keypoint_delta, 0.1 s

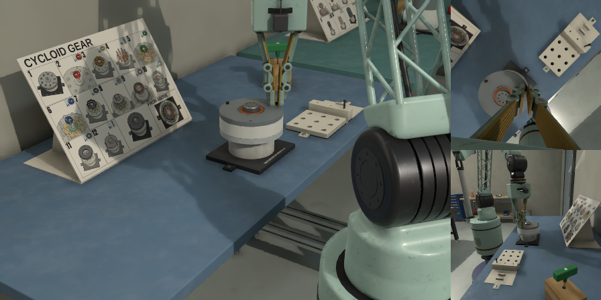R 113 514 1351, 0 100 0, 100 0 2, 7. Base. Camera 653, -1 44 90, 100 2 0

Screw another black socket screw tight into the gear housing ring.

R500501500508500507491500493 B500500500
